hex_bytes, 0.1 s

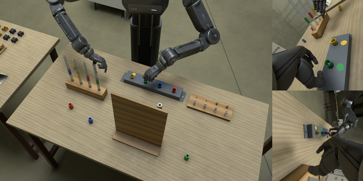R -209 1175 965, 7 84 -54, 99 0 13, 26, tips 13 13 104, 12 66 105, 6 37 62, -8 34 56, -18 33 50. L 79 1203 928, -7 100 -1, 91 7 41, 12, tips 14 -21 90, 15 -54 91, 6 -37 61, -8 -34 54, -18 -33 48. Base. Camera 1287, 0 82 57, 100 0 0

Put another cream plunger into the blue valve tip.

800800800800800800AEC8008008008008008008008008008008008008008008007338CD7EC7EF7F57DFD49800800800800800800800800800800800800800800800800800800
